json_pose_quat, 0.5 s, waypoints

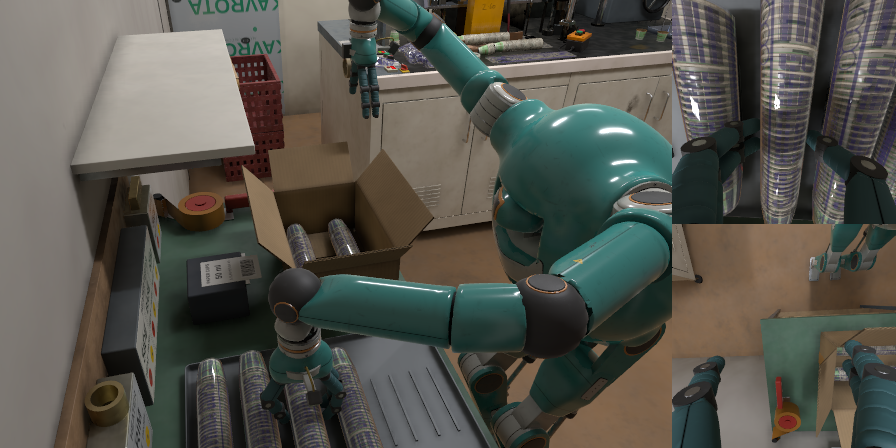R 354 -383 283, 0 -2 -100, 0 100 -2, 126, tips 0 -75 146, 12 74 147, -12 74 147. L 625 245 38, -1 0 -100, 100 0 -1, 47, tips 0 32 146, 12 -32 147, -12 -32 147. Base. Camera 700 753 727, -20 -81 -56, -97 24 0
{"right": {"position": [0.354, -0.383, 0.283], "rotation": [0.002, 0.002, -1.000, 0.010], "gripper": 0.126, "thumb": [0.000, -0.075, 0.146], "index": [0.012, 0.074, 0.147], "middle": [-0.012, 0.074, 0.147]}, "left": {"position": [0.625, 0.245, 0.038], "rotation": [0.004, -0.706, -0.709, 0.002], "gripper": 0.047, "thumb": [0.000, 0.032, 0.146], "index": [0.012, -0.032, 0.147], "middle": [-0.012, -0.032, 0.147]}, "base": [0.000, 0.000, 0.000]}

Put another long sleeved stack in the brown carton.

{"left": {"position": [0.625, 0.245, 0.036], "rotation": [0.003, -0.705, -0.709, 0.000], "gripper": 0.031, "thumb": [0.000, 0.023, 0.144], "index": [0.012, -0.025, 0.146], "middle": [-0.012, -0.025, 0.146]}}
